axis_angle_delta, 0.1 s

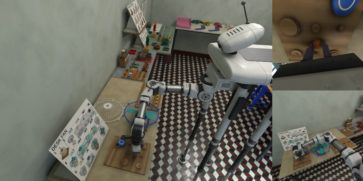R 699 297 16, 1 -1 -100, 6 -100 1, 28. Base. Camera 732 970 1044, -1 -79 -61, -100 -2 5

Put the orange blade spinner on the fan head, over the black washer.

position: 0.0 0.0 1.3; gripper: 0.1
